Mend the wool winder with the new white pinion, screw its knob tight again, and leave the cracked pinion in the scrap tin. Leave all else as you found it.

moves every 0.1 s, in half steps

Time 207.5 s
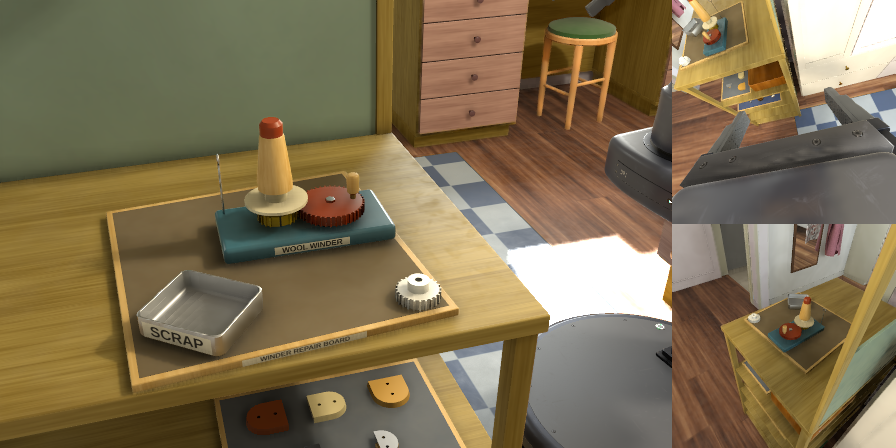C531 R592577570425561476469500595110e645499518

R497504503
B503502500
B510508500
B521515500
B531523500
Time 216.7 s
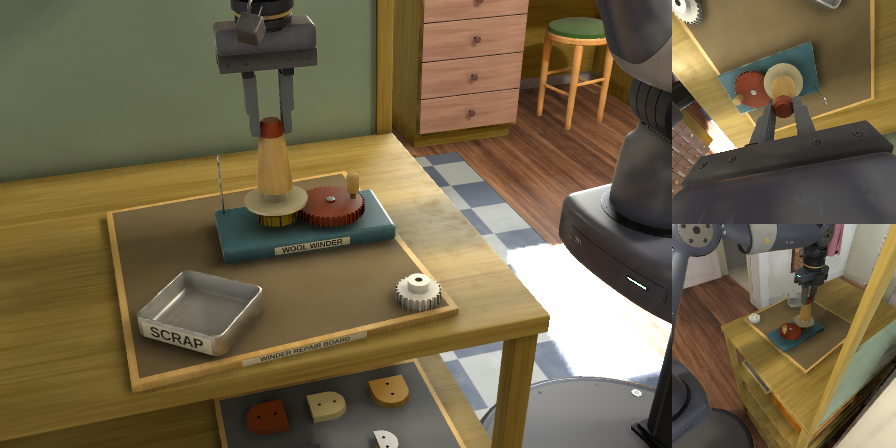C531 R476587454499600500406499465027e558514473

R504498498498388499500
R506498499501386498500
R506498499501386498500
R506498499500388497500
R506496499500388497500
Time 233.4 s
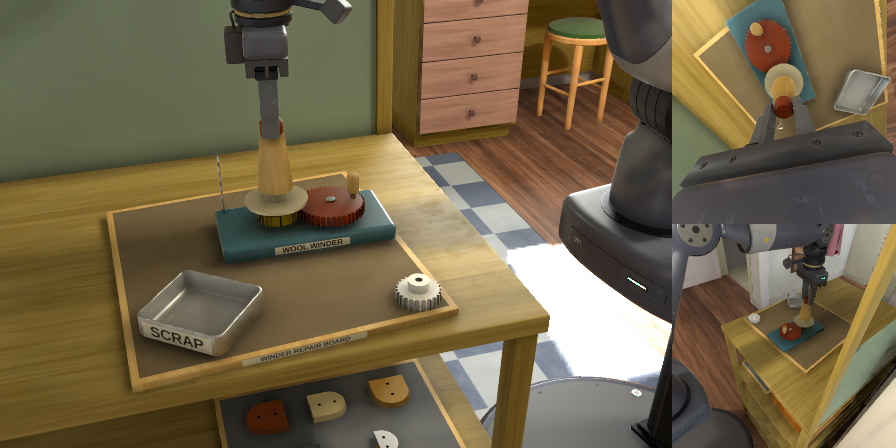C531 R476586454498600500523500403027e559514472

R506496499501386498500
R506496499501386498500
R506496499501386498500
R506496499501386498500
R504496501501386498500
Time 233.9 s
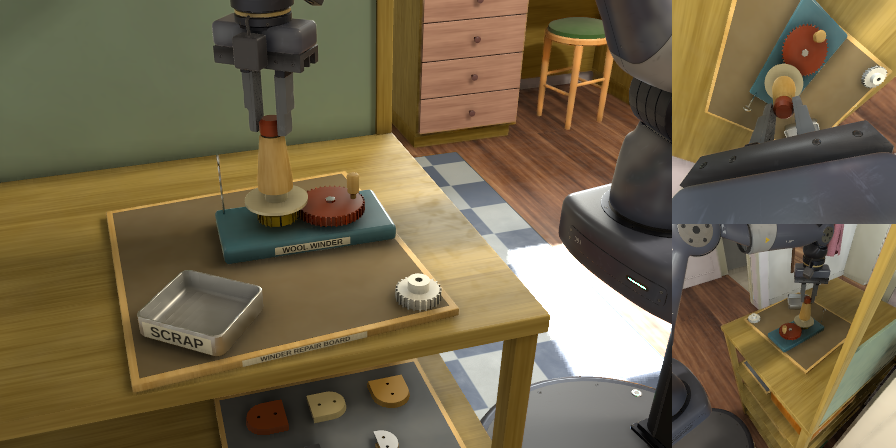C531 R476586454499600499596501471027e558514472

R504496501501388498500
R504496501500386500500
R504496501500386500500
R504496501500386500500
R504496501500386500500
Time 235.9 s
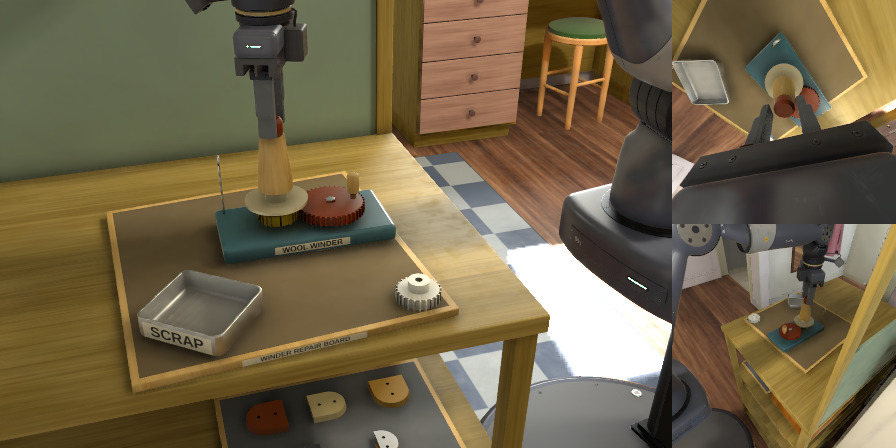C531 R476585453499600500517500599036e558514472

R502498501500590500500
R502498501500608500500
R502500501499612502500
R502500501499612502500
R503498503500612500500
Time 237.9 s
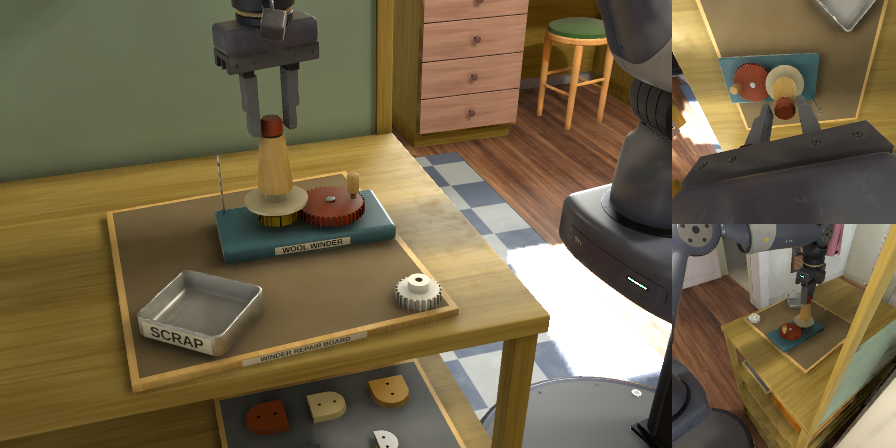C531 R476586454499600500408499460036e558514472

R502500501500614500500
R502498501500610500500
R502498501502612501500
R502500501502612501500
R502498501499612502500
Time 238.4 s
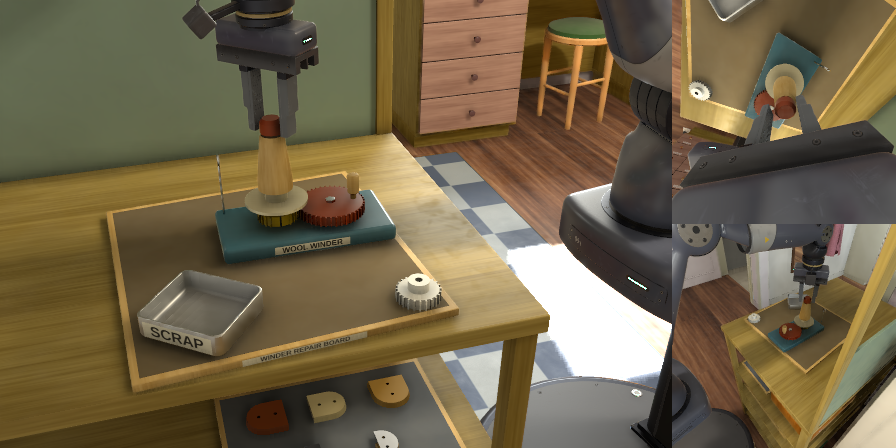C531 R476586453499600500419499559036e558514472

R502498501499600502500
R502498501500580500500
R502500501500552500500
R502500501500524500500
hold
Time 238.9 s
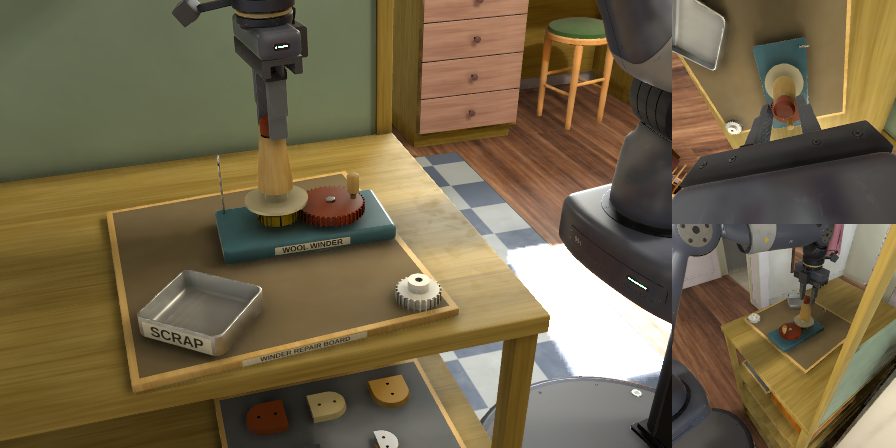C531 R476586454499600500459500591036e558514472

hold
R502498501500498500464
hold
hold
hold
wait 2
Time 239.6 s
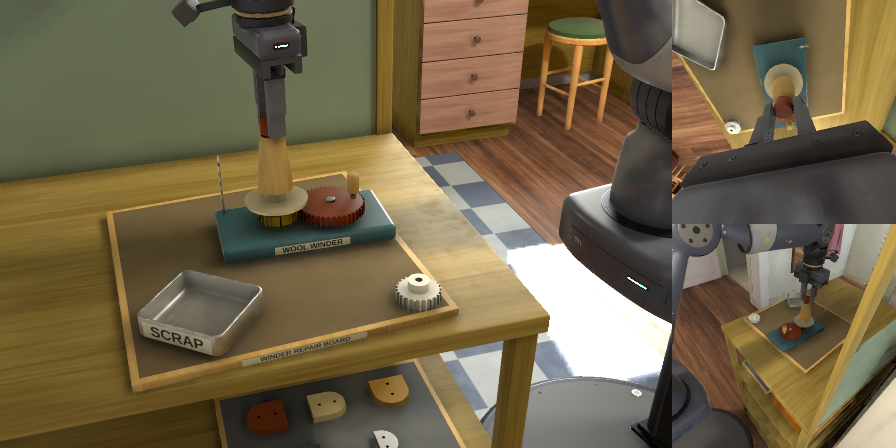C531 R476586454499600500459500591028e558514472

hold
hold
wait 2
R503498500500476500500
R503498500500448500500
R503498500500420500500
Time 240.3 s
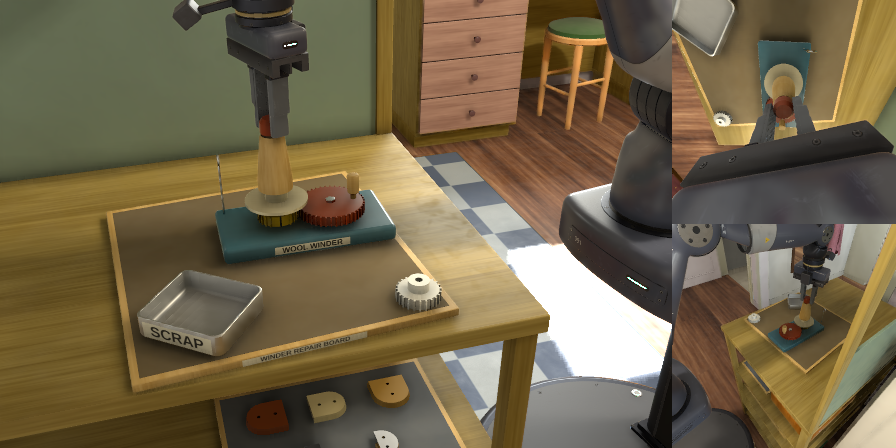C531 R476586454499600500443499582027e558514472

R503498500500398500500
R504498498500388500500
R504498498500388500500
R504498498500386500500
R504498498500386500500
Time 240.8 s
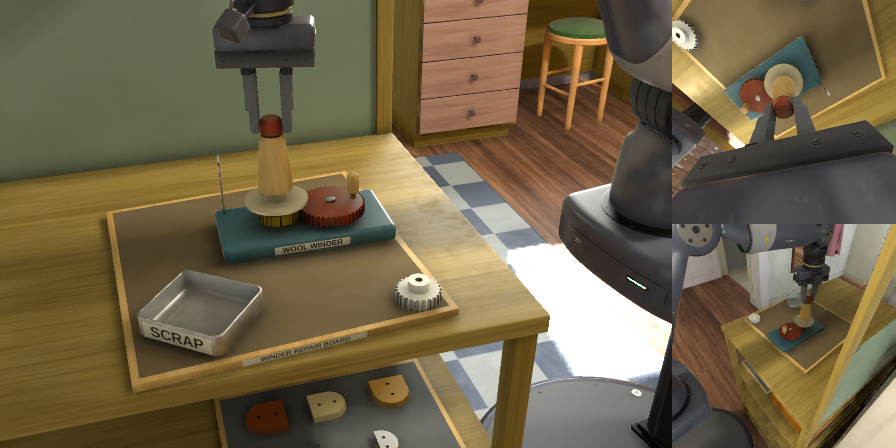C531 R476586454499600500401499487027e558514472

R504498498501386498500
R504496498501388498500
R504496498500386497500
R506496499500386497500
R506496499501386498500
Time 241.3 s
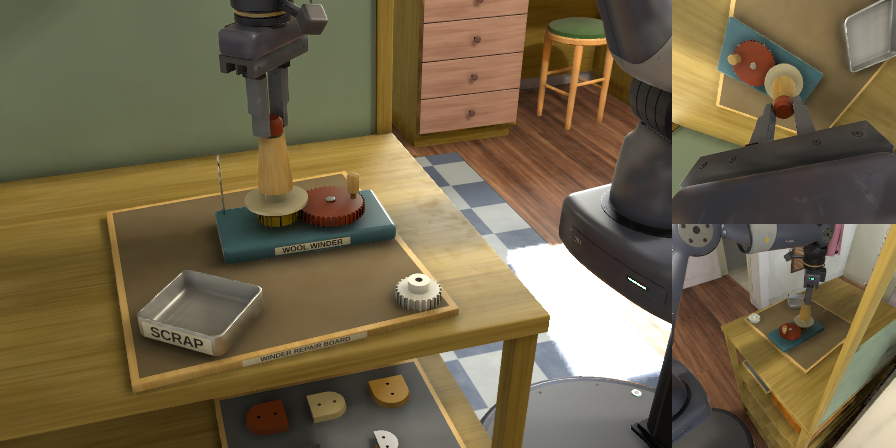C531 R476586454499600500452499412027e558514472

R506496499501386498500
R506496499501386498500
R506496499501386498500
R506496499501386498500
R506496499501386498500
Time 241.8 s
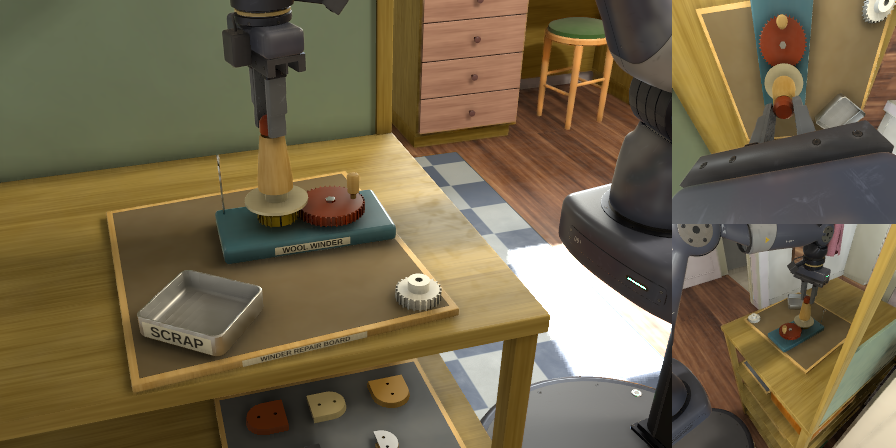C531 R476586454499600499560500420027e558514472

R506496499501386498500
R504496501501386498500
R504496501501386498500
R504496501500384500500
R504494501500386500500
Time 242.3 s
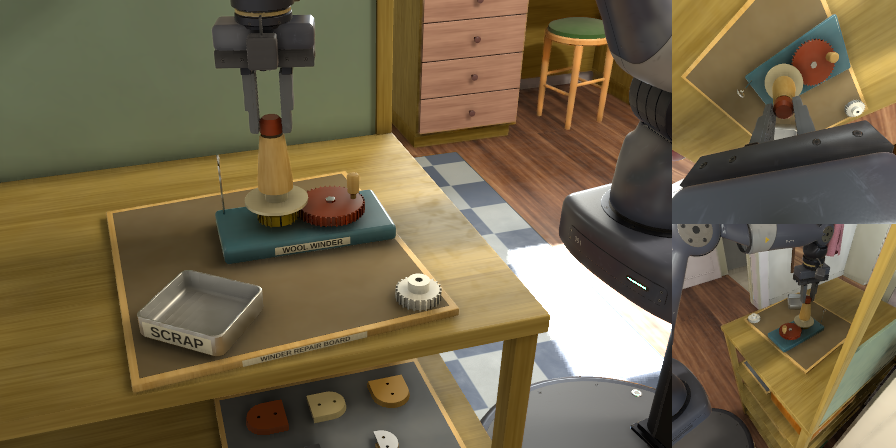C531 R476586453499600499599501512027e558514472

R504494501501388498500
R504494501500386500500
R504494501500386500500
R504494501500388500500
R503494500500390500500
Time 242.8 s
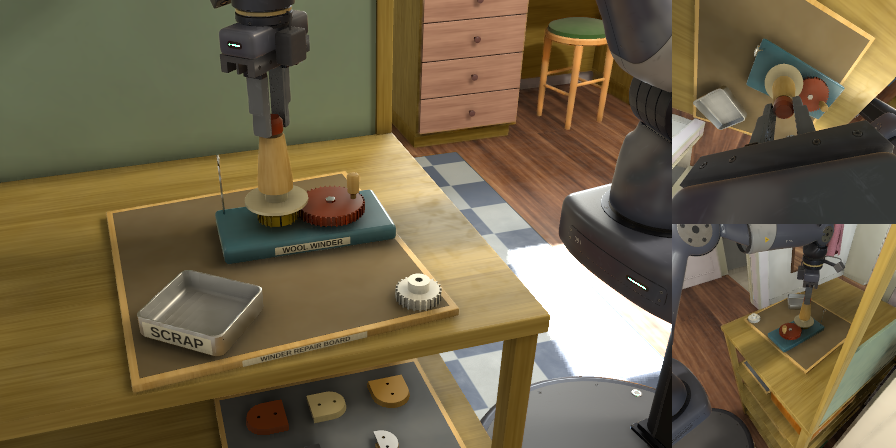C531 R476586454499600499549501587027e559514472

R503494500500408500500
R503494500500432500500
R503494500500462500500
R503494500500486500500
hold
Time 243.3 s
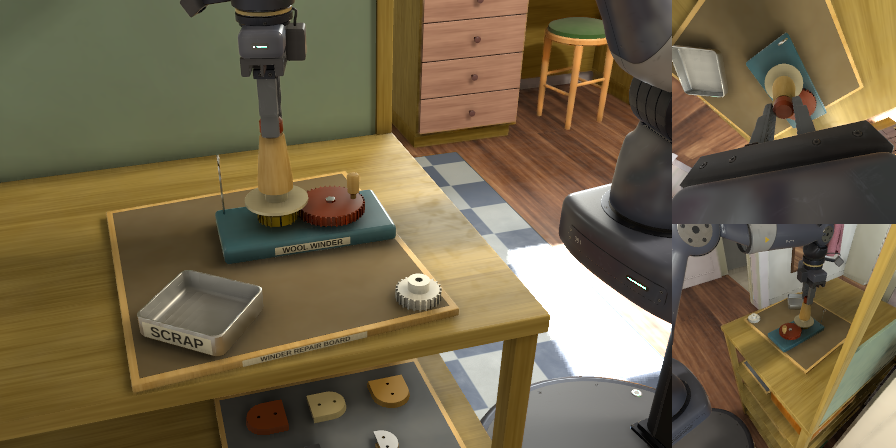C531 R476586454499600499498500600027e558514473

hold
R503494500502500501510
R503494500502500501509
hold
hold
R500500503500514500500
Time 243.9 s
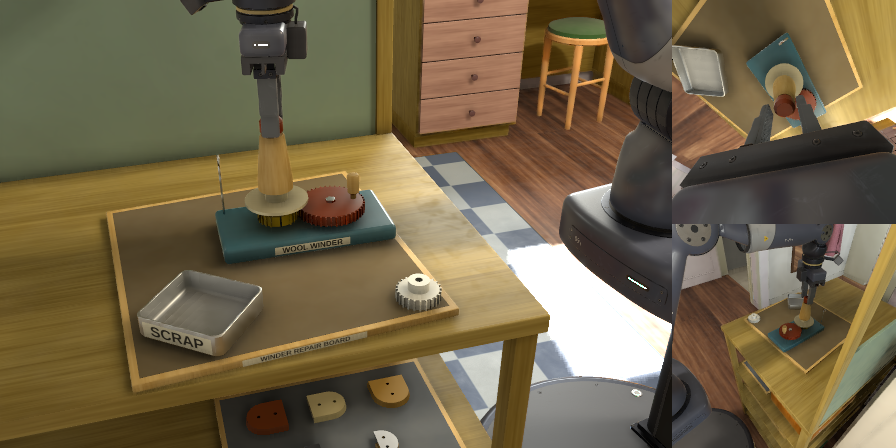C531 R477585453499600500498500600036e559514472

R502500501500538500500
R502498501500566500500
R502498501500590500500
R502500501500606500500
R502500501499612502500
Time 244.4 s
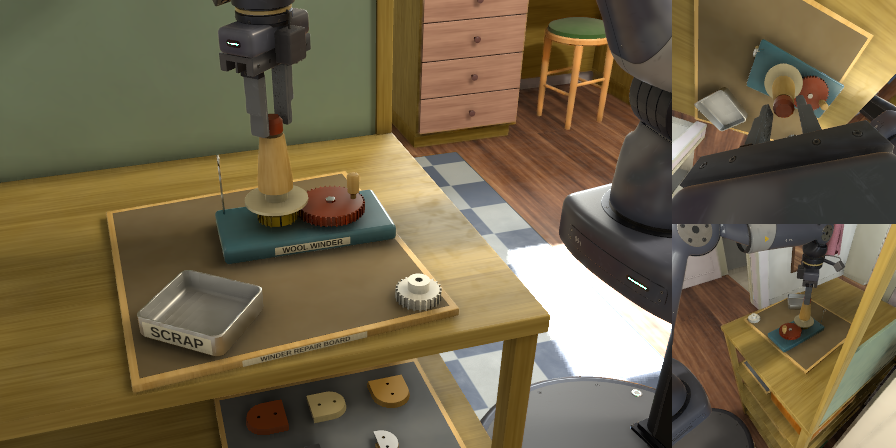C531 R476585454499600500560500580036e558514472

R502498501499614502500
R502498501500612500500
R502500501500612500500
R502500501500612500500
R502498501499612502500
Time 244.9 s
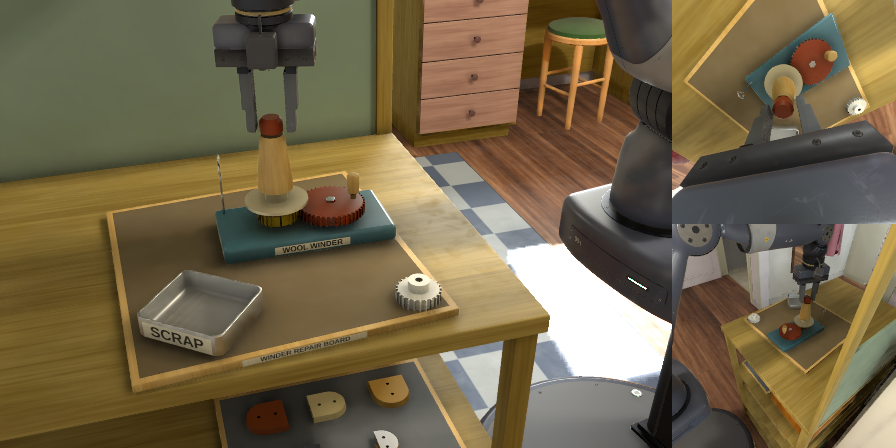C531 R476585454499600500599501488036e558514472

R502498501499612502500
R502498501500614500500
R502498501500614500500
R503500500500612500500
R503498500500612500500
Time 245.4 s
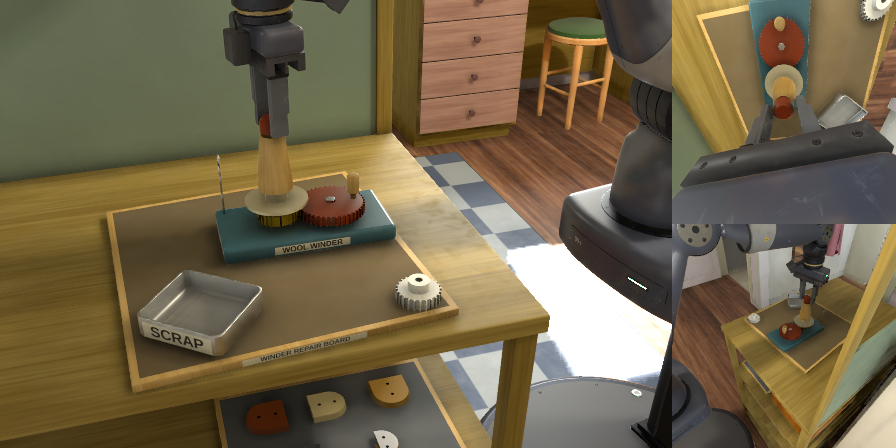C531 R476585454499600500539500408036e558514472

R502498501500612500500
R502500501499612502500
R502500501499612502500
R502498501500610500500
R502498501500612500500
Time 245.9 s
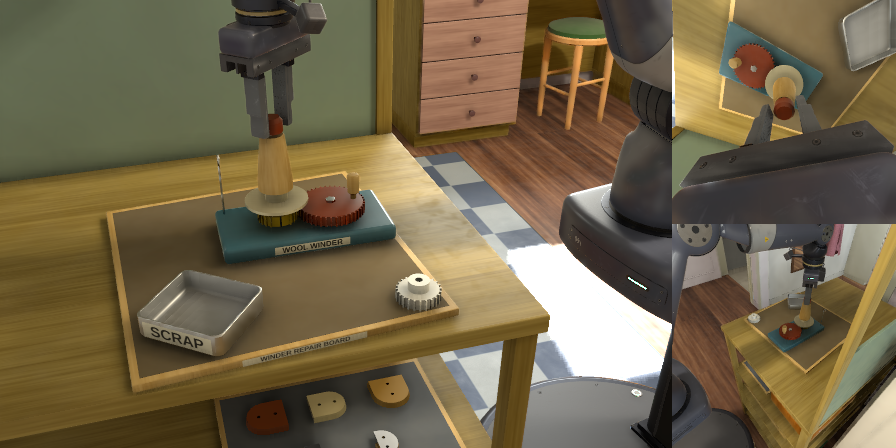C531 R476585454499600500440500420036e558514472

R502500501500612500500
R502498501499612502500
R502498501499612502500
R502498501500612500500
R502500501500612500500
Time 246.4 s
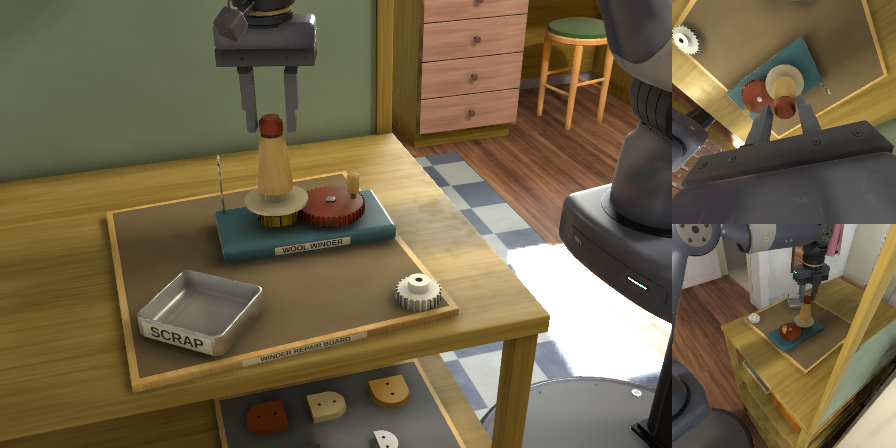C531 R476585454499600500401499511036e558514472

R502500501502612501500
R502498501502612501500
R502498501500602500500
R502500501499580502500
R502500501499550502500
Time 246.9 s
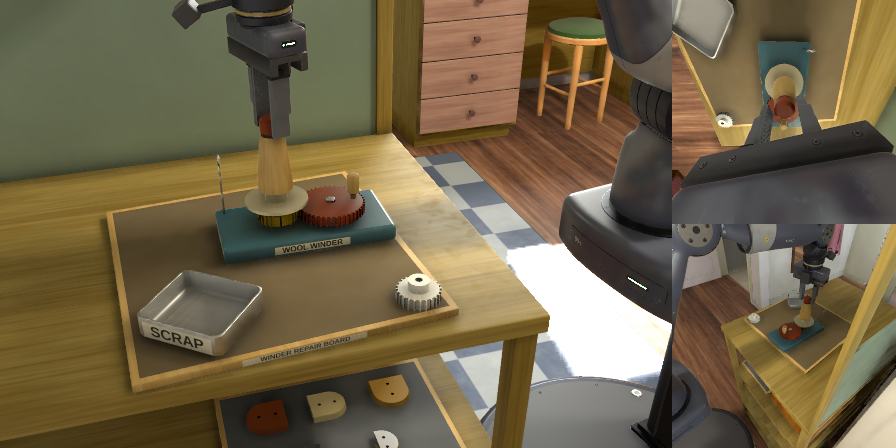C531 R476586454499600500450500587036e558514472

R503498500500522500500
hold
R502498501
R502498501500500500464
hold
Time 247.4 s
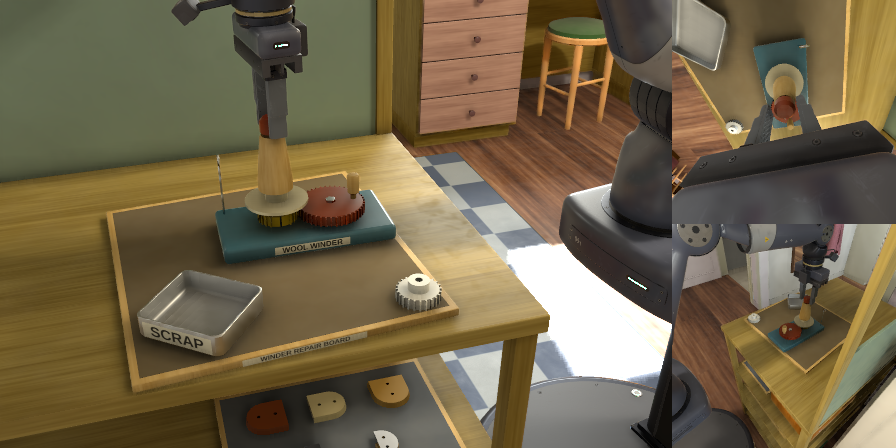C531 R476586453499600500459500591035e558514472

hold
hold
hold
hold
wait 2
R503500500500474500500
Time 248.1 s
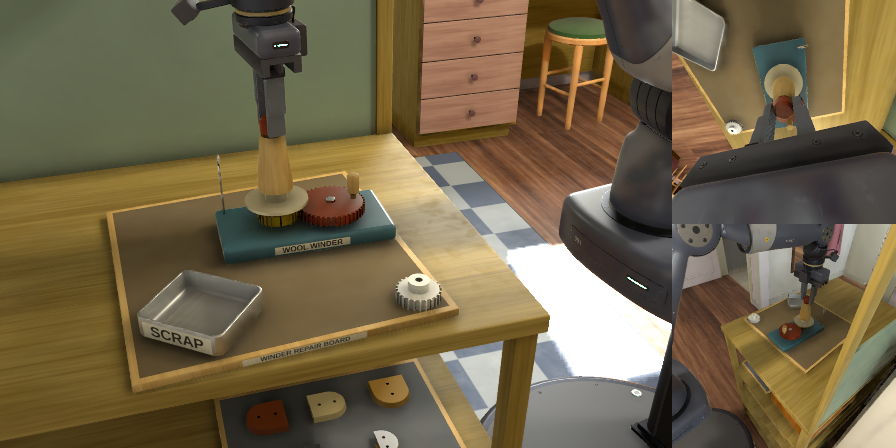C531 R476586454499600500458499591027e558514472

R503498500500446500500
R503498500500418500500
R503498500500398500500
R503498500500388500500
R504498498500386500500
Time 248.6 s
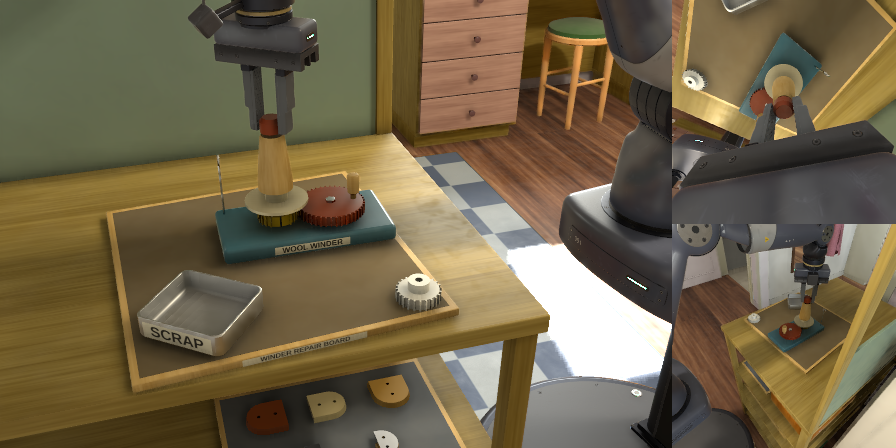C531 R476586454499600500404499528027e559514472

R504498498501384498500
R504498498501386498500
R504498498500386500500
R504498498498386499500
R504498498500386497500
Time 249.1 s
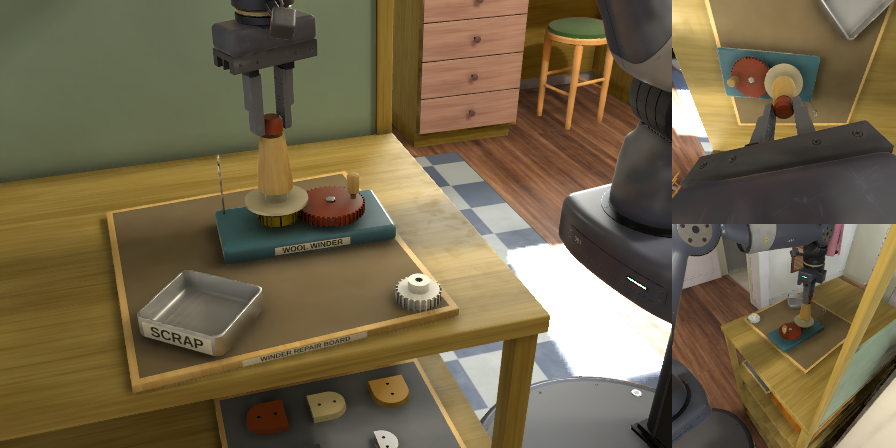C531 R476586454499600500427499431027e558514472

R506498499501386498500
R506498499501386498500
R506496499500386497500
R506496499500386497500
R506496499501384498500
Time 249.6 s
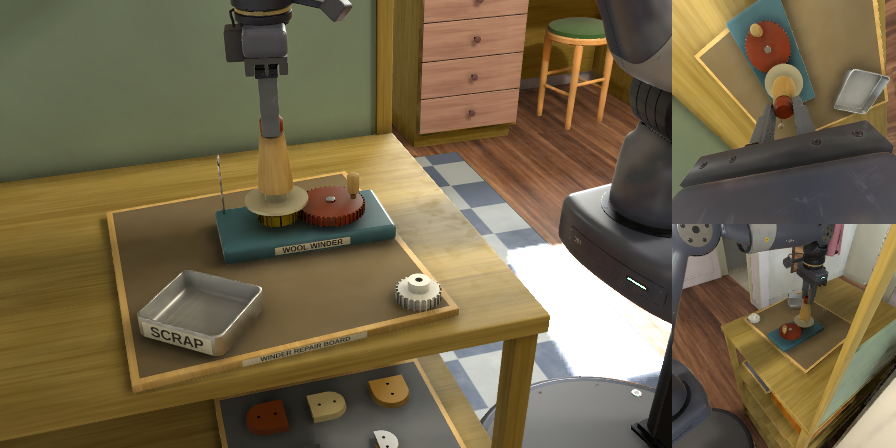C531 R476585454499600500522500403027e558514472

R506496499501384498500
R506496499501386498500
R504496501501386498500
R504496501501386498500
R504496501501386498500
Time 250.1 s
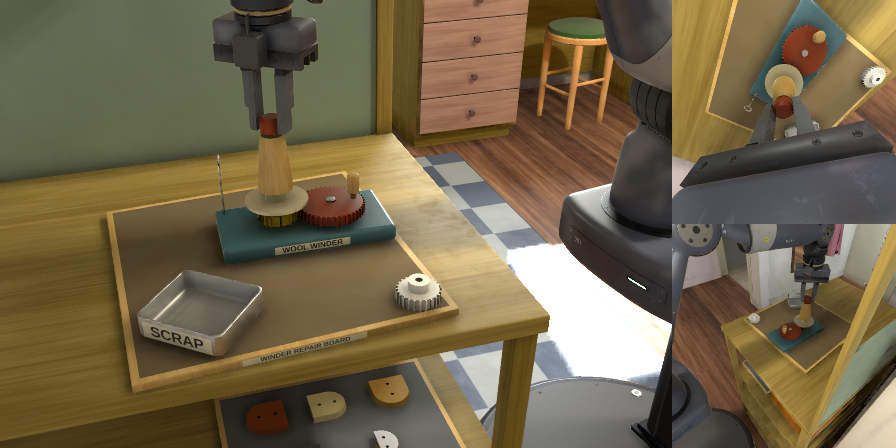C531 R476585454499600500596501471027e558514472

R504496501500386500500
R504496501500386500500
R504496501500386500500
R504496501500386500500
R504494501500386500500
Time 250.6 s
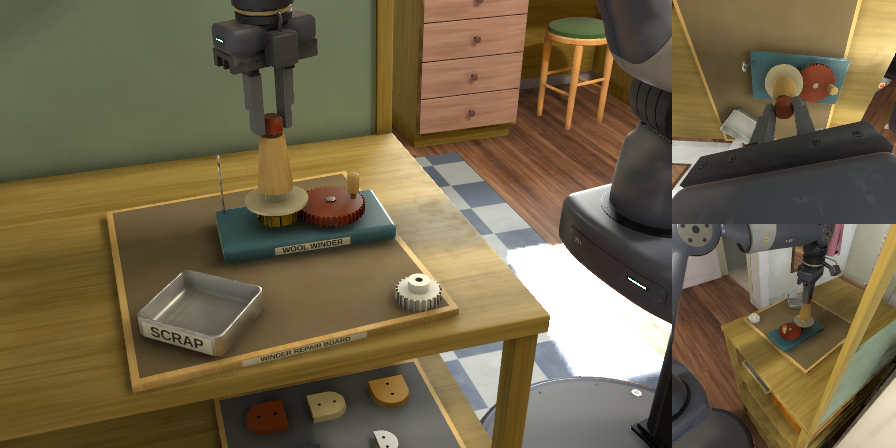C531 R476585454499600500580501560027e559514472

R503494500500386500500
R503494500500388500500
R503498500501408498500
R502500501500432500500
R502500501500462500500
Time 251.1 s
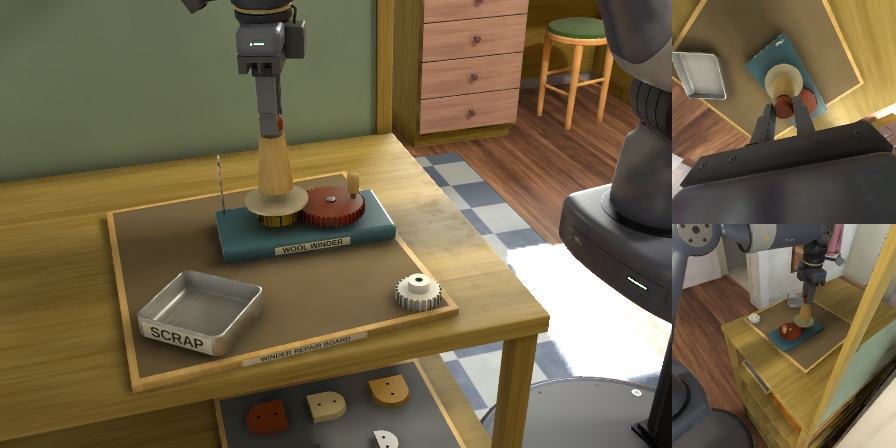C531 R476585454499600500503500600027e558514472

R503498500
hold
hold
R503488500
R503476503
R503464515499504502500
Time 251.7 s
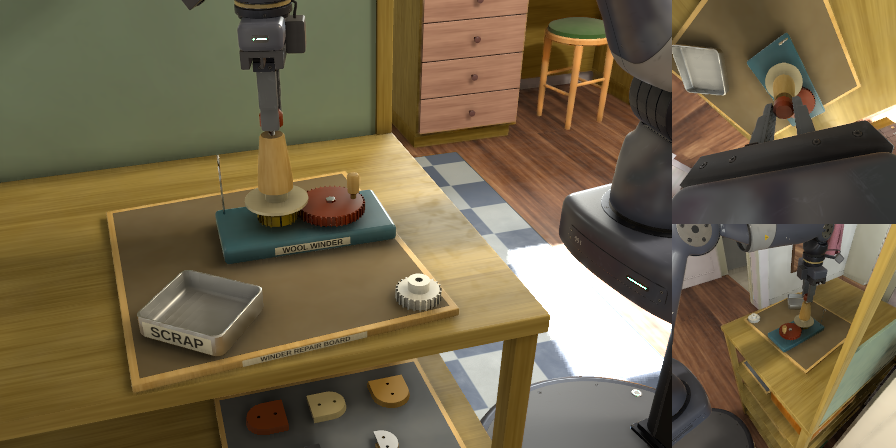C531 R476583453499600500498500600027e559514472

R505466532500510500500
R507500555500518500500
R510538574500524500500
R509558582500528500500
R509562579500528500500
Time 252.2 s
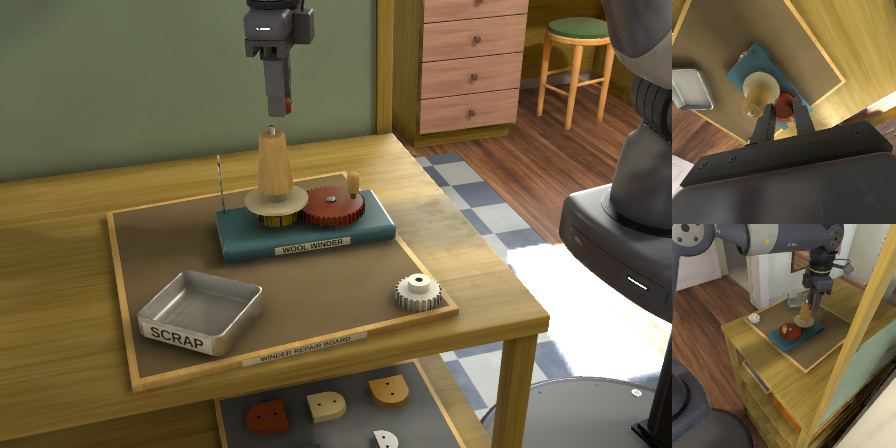C531 R478586469499600500516500599027e561512478

R508570570500528500500
R507576562500528500500
R506580546502522501500
R505580535502514501500
R504576521500510500500
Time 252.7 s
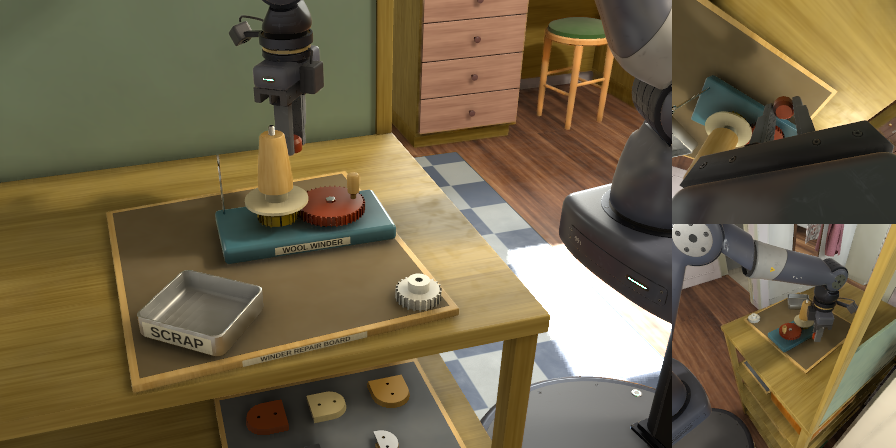C531 R479607483499600500536500593027e557514484

R503570513500510500500
R502552504
R502532501500504500500
R503514500
hold
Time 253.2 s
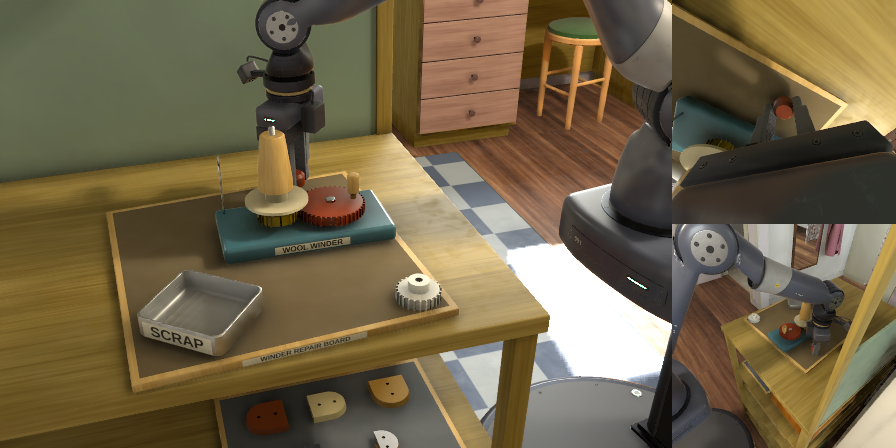C531 R479620485500600500541500591027e552518485

hold
hold
R500498500
hold
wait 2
R502504501
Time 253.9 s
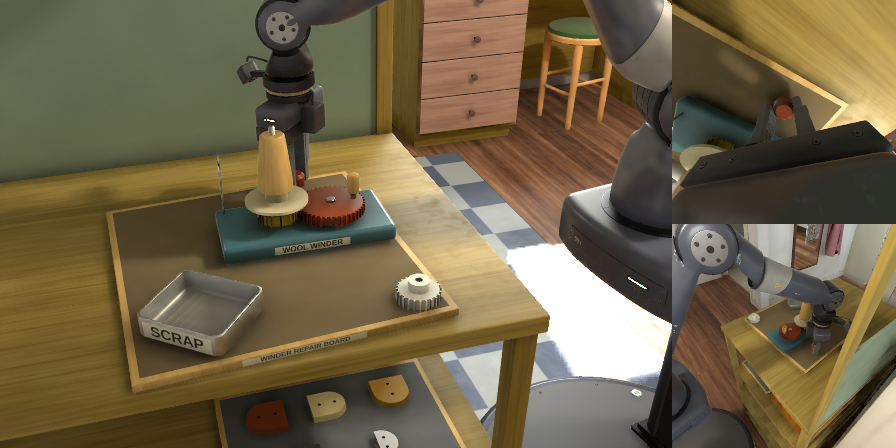C531 R479619485500600500541500591027e552518485

R502510501500500503500
R502514501
R500512500
R500510500
R502508501
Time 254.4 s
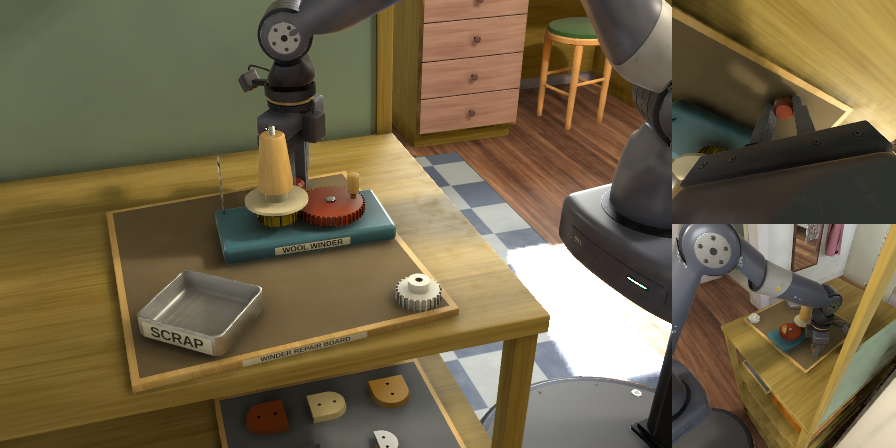C531 R479623485498600500541500591027e551519485

R502504501
hold
hold
R502502501500500500515
hold
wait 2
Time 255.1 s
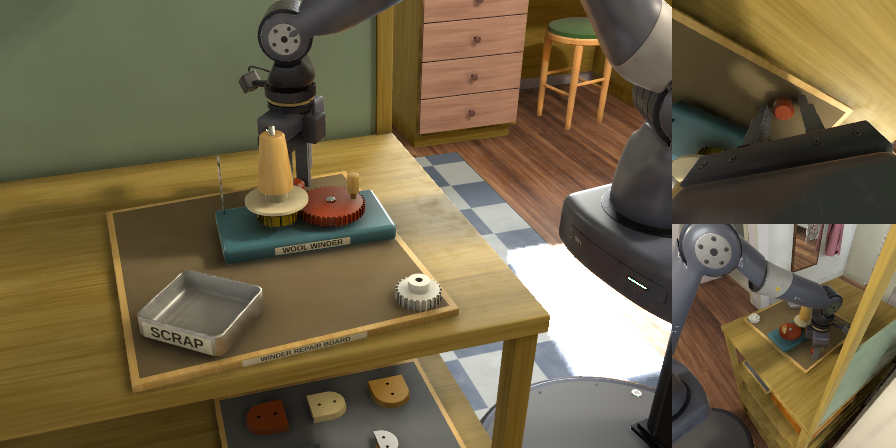C531 R479623485499600500541501591042e551519485

hold
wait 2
R500490500
R500476500500498503500
R502452501501498506500
R502430501502498507500
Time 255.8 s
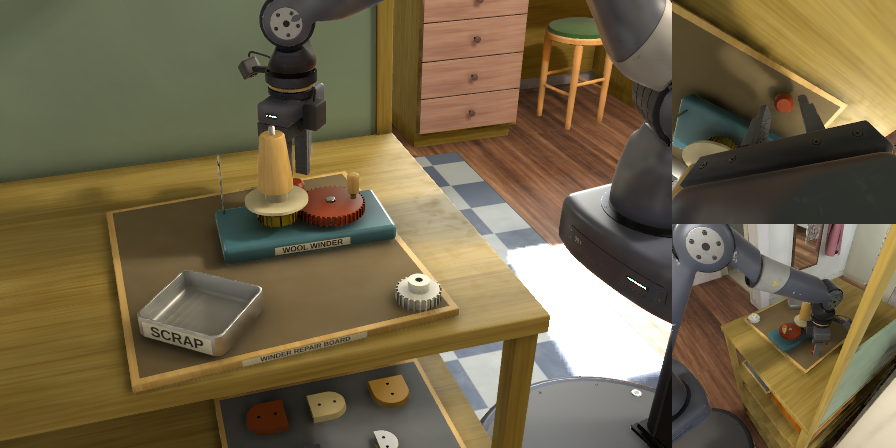C531 R479616485496600500540501591042e554517485

R500412503504496508500
R498402499504496511500
R499398489503496513500
R499404476504496514522
R497420462508492519500
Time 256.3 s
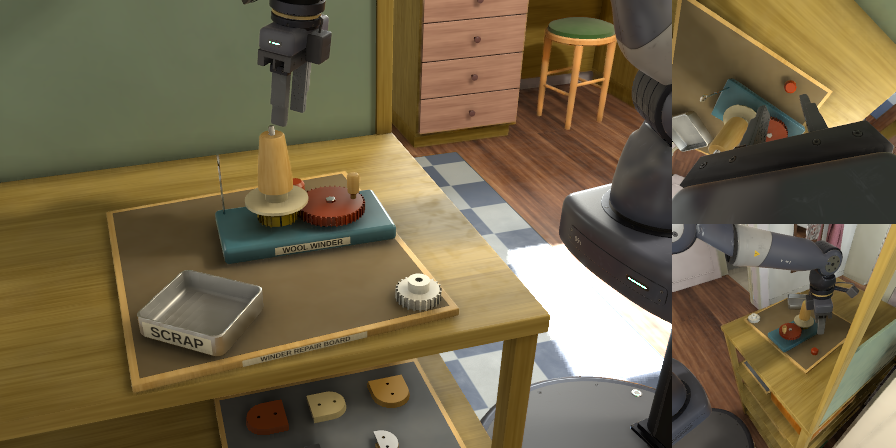C531 R478591482484599504537502593051e566508483

R494432449510490526500
R492446437509488530500
R490456426511488532500
R490462420512488533500
R491468418511488532500
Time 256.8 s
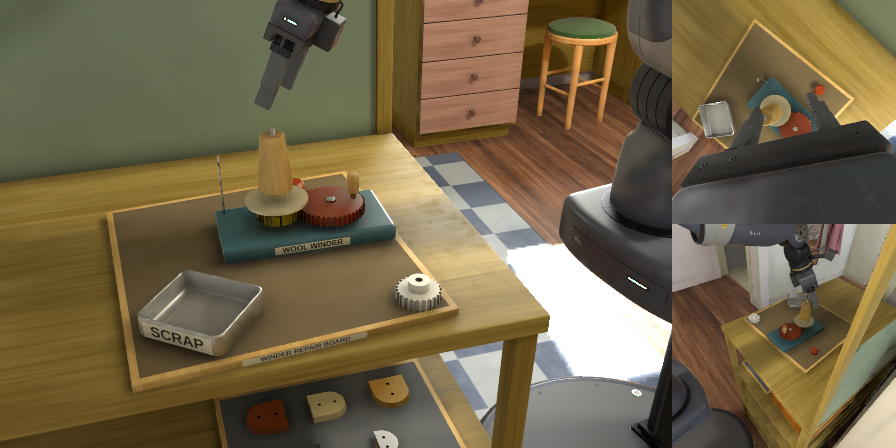C531 R476578463456589510525501597064e579502477

R493492435509488528500
R495516455507490523500
R496526476504494514500
R499524492501498506500
hold
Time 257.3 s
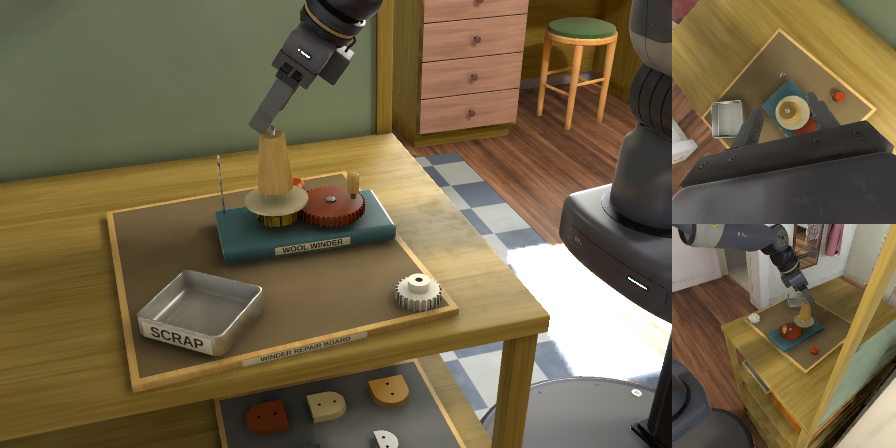C531 R475582454444582511520500598064e582502474

hold
hold
R502500501
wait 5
R499500502
hold
hold
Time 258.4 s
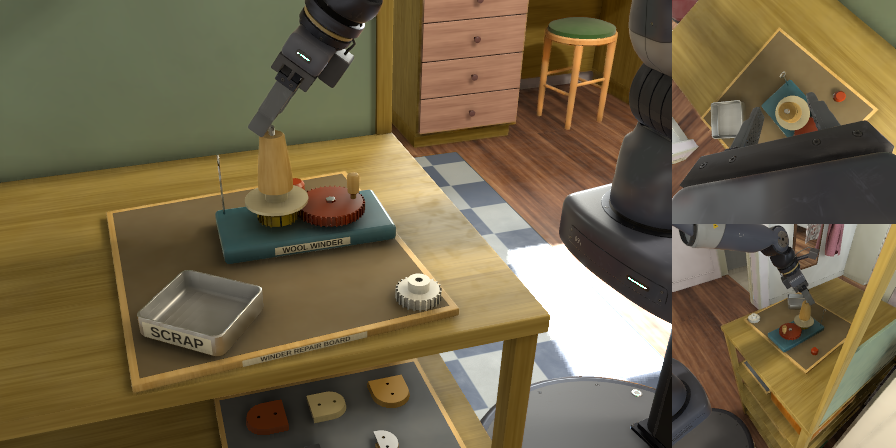C531 R475582454444582511520501598064e581502474

hold
R500508503502500501494
R499520502
R497534500
R496544502
R497544503
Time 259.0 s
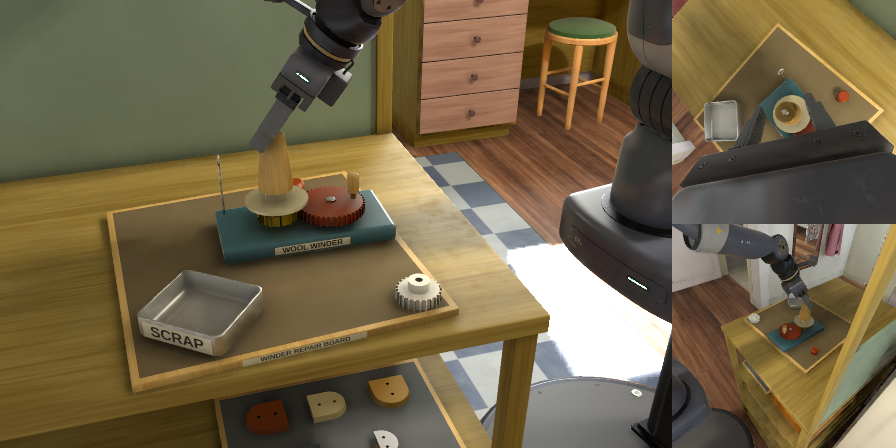C531 R474588454443582512520500598058e578503473

R500536503
R502528501
R500520500
R502510501
hold
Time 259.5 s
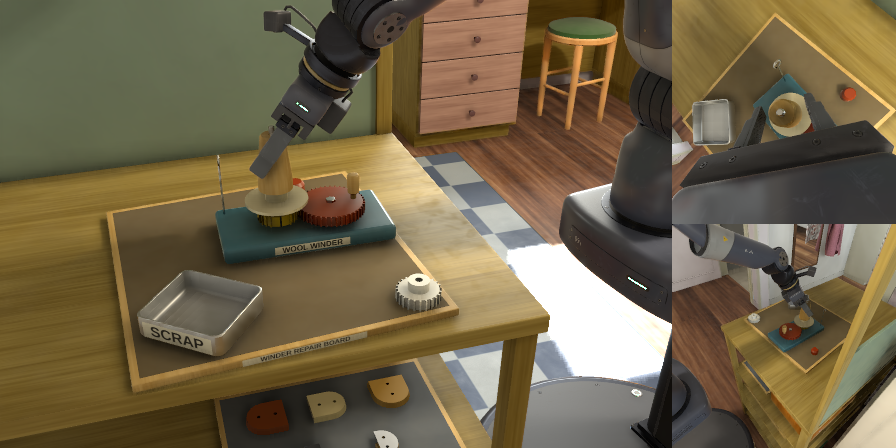C531 R473596454443582511520500598058e575505472

hold
R500500500500500500473
hold
hold
R502498501
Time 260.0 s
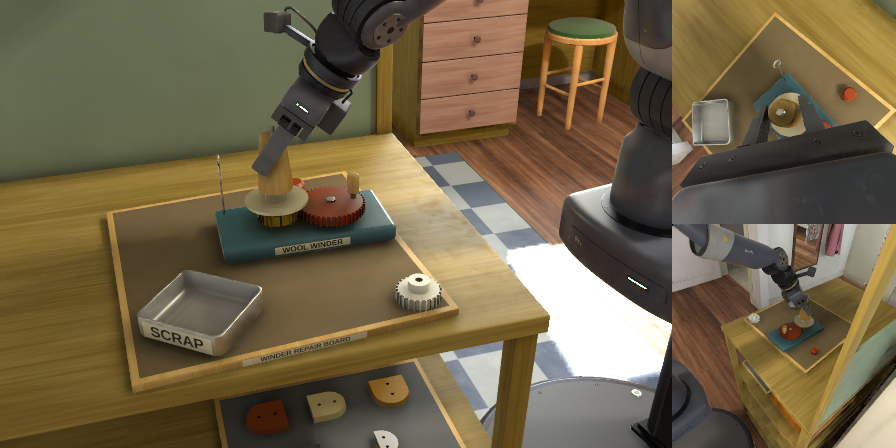C531 R473596454443582512520500598039e575505471

hold
hold
R502498501500500500492
hold
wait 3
R502488501
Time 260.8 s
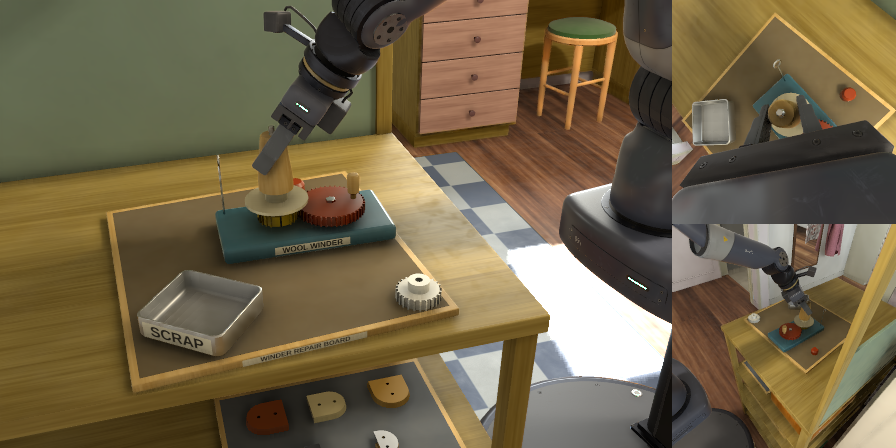C531 R473596454443582512520500598038e575505472

R502474501
R503450500
R503430500
R504416501
R503414500
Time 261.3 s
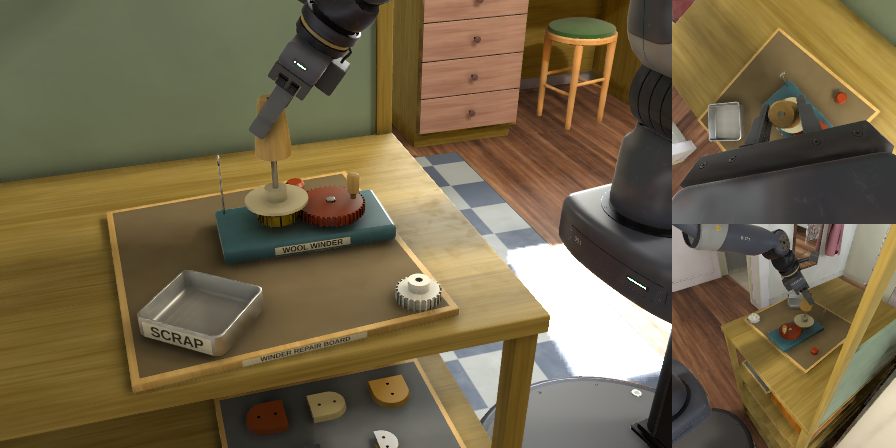C531 R473582454443582512520500598037e581502473

R491422492499502502500
R474442484499504502500
R454492474500508500500
R439540467500512500500
R433566462500512500500
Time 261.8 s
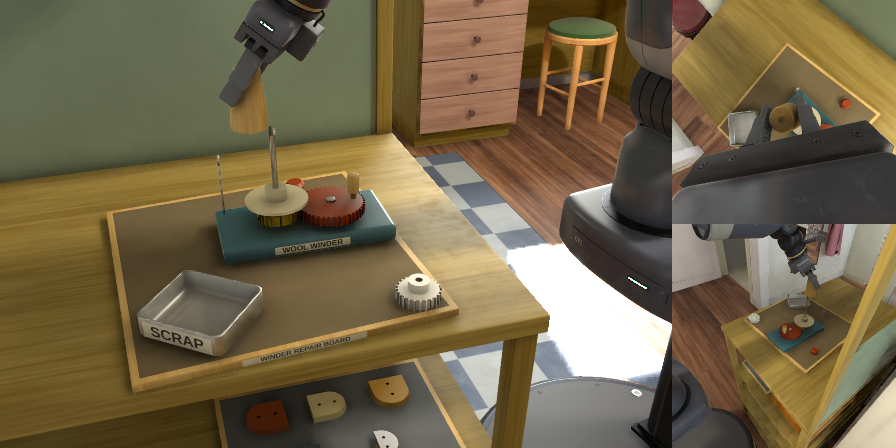C531 R465574448444582514525500597035e574506470

R433568462500512500493
R436568461499512502500
R441570465499512502500
R452572474500510503500
R465576482502508501500
